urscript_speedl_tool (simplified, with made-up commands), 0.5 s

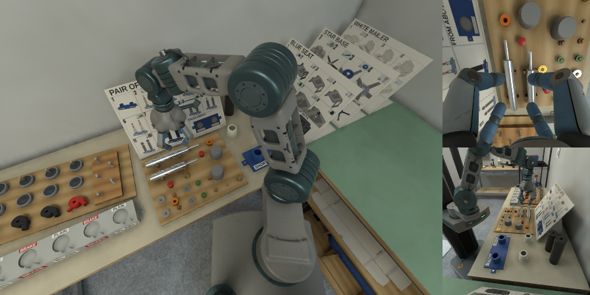R -169 567 410, -1 100 -1, -40 -2 -92, 61, tips 0 -40 158, 40 0 158, 0 40 158, -40 0 158. Base. Head 1 57. Camera 724, 0 84 55, 100 0 0

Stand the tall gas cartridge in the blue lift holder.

speedl(in_tool([-0.078, 0.036, 0.068, 0.00, 0.01, -0.17]), a=5)
rq_move(159)
set_thumb([0.000, 0.000, 0.000])
set_index([0.000, 0.000, 0.000])
set_middle([0.000, 0.000, 0.000])
set_ring([0.000, 0.000, 0.000])
set_base([0.000, 0.000, 0.000])
set_head([0.00, 0.00])
